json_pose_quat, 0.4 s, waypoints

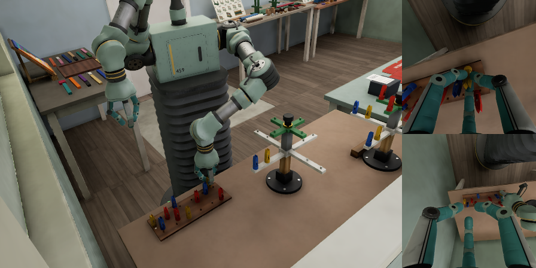R 369 -301 363, 0 0 -100, 37 93 0, 26, tips 0 -21 146, 18 10 146, -19 10 147. L 419 -65 49, 0 0 -100, -44 90 0, 6, tips 0 9 145, 12 -5 145, -10 -5 146. Base. Camera 1239 -299 829, -81 22 -55, 33 94 -10
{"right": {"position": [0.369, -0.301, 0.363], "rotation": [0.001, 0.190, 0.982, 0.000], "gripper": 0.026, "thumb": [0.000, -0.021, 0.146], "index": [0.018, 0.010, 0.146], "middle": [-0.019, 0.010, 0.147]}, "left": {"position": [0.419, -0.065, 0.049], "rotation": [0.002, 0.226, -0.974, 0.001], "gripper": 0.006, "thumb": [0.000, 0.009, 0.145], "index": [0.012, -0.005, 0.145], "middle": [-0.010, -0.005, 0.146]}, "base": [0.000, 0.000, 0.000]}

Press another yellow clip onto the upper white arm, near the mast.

{"left": {"position": [0.408, -0.045, 0.084], "rotation": [0.002, 0.295, -0.956, 0.000], "gripper": 0.000, "thumb": [0.000, -0.004, 0.137], "index": [-0.008, 0.003, 0.133], "middle": [0.011, 0.006, 0.131]}}
